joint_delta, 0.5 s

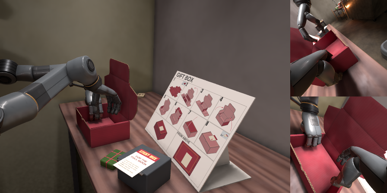R joints 48 39 -46 95 43 -68 33, 667 -89 114, -1 0 -100, 93 36 -1, 50, tips 17 13 124, 27 80 125, 6 80 124, -16 81 121. L joints 56 19 -25 48 73 -84 -72, 669 103 24, -1 0 -100, 3 100 0, 7, tips 16 -40 120, 25 -64 123, 6 -64 123, -14 -66 120. Torso joints 610. Base. Camera 402 -856 429, 49 82 -29, 86 -51 2

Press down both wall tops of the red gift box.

R521537524465682528234475t501518498i498486498m500490499r501491500 L500500500500500500500525t501518503i501492501m500492501r499495501
